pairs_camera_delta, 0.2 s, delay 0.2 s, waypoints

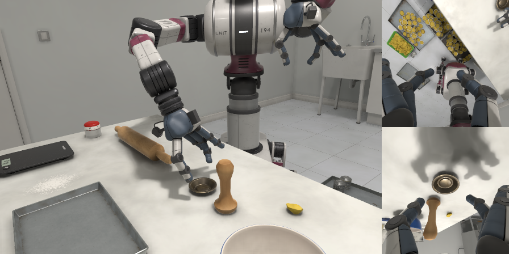R 19 96 661, 42 91 8, 50 -31 81, 85, tips 0 -52 145, 23 101 131, 0 50 147, -23 101 131. L 304 -191 753, 6 94 32, -98 0 19, 45, tips 0 33 145, 23 -103 129, 0 -31 146, -23 -103 129. Camera 371, -6 -94 -32

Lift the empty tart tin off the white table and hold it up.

R: position x=+11 y=+42 z=+12 rotation rx=-0.1 ry=+0.1 rz=+0.1 grip=+1 thumb thumb_x=+0 thumb_y=+0 thumb_z=+0 index index_x=+0 index_y=+2 index_z=-1 middle middle_x=+0 middle_y=+0 middle_z=+0 ring ring_x=+0 ring_y=+2 ring_z=-1 | L: position x=+0 y=+0 z=+0 grip=+1 thumb thumb_x=+0 thumb_y=+0 thumb_z=+0 index index_x=+0 index_y=+0 index_z=+0 middle middle_x=+0 middle_y=+0 middle_z=+0 ring ring_x=+0 ring_y=+0 ring_z=+0
